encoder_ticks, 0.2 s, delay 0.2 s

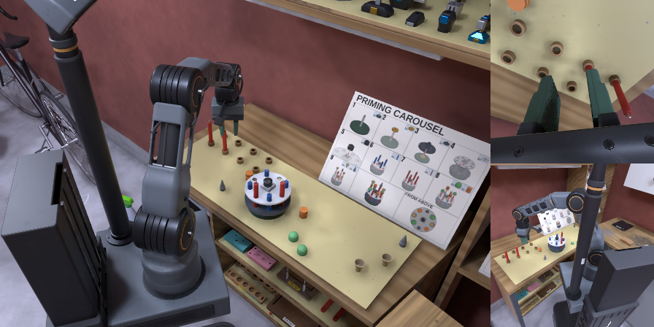R joints -59 23 95 0 62 -14, 304 399 152, 0 -1 -100, -96 29 0, 32. Torso joints 531. Base. Camera 79 -675 922, 19 74 -64, 97 -26 -2
1381,2311,3133,2046,2755,1883,32,531,0,0,2048

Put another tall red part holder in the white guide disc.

1341,2413,2996,2049,2785,1922,32,531,0,0,2048
